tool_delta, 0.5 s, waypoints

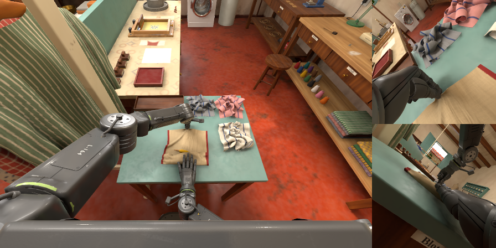R -4 730 226, -1 88 47, 6 -47 88, 25, tips 47 87 62, 23 121 81, 4 128 86, -15 123 81, -34 104 70. L 8 677 461, -2 98 -20, -4 -20 -98, 0, tips 12 -35 106, 21 -39 104, 4 -41 106, -9 -36 47, -18 -35 43. Base. Head 0 54. Camera 1498, 0 81 58, 100 0 0

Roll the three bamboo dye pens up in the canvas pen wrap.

R493514464503501500499t499500500i500500501m500500500r500498501l500500500 L501505492498502499500t503482494i497506497m501508496r500501500l501501500 B500500500 E501500
